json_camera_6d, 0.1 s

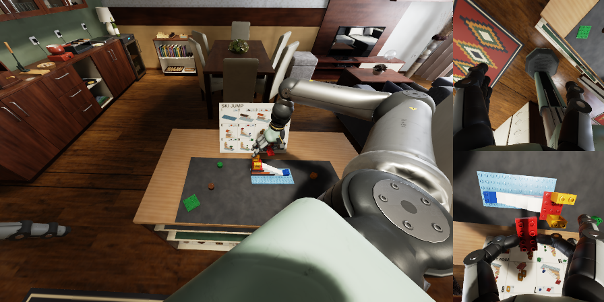R 212 -4 750, -1 66 75, -99 10 -11, 25, tips 0 -23 130, 23 86 142, 0 19 131, -23 77 145. L -372 178 251, 0 67 74, 84 -40 36, 126, tips 0 76 145, 23 -74 147, 0 -74 147, -23 -74 147. Base. Head -33 48. Camera 723, 0 -67 -74
{"right": {"position": [0.212, -0.004, 0.750], "rotation": [0.152, 0.742, -0.653, -0.988, 0.104, -0.111], "gripper": 0.025, "thumb": [0.000, -0.023, 0.130], "index": [0.023, 0.086, 0.142], "middle": [0.000, 0.019, 0.131], "ring": [-0.023, 0.077, 0.145]}, "left": {"position": [-0.372, 0.178, 0.251], "rotation": [-0.540, -0.623, 0.566, 0.842, -0.403, 0.359], "gripper": 0.126, "thumb": [0.000, 0.076, 0.145], "index": [0.023, -0.074, 0.147], "middle": [0.000, -0.074, 0.147], "ring": [-0.023, -0.074, 0.147]}, "base": [0.000, 0.000, 0.000], "head": [-0.570, 0.834]}

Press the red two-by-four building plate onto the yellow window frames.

{"right": {"position": [0.165, 0.018, 0.737], "rotation": [0.030, 0.744, -0.668, -0.999, 0.008, -0.037], "gripper": 0.010, "thumb": [0.000, -0.015, 0.126], "index": [0.023, 0.081, 0.144], "middle": [0.000, 0.008, 0.126], "ring": [-0.023, 0.077, 0.146]}, "left": {"position": [-0.372, 0.178, 0.251], "rotation": [-0.540, -0.624, 0.565, 0.842, -0.404, 0.358], "gripper": 0.126, "thumb": [0.000, 0.076, 0.145], "index": [0.023, -0.074, 0.147], "middle": [0.000, -0.074, 0.147], "ring": [-0.023, -0.074, 0.147]}, "base": [0.000, 0.000, 0.000], "head": [-0.569, 0.834]}
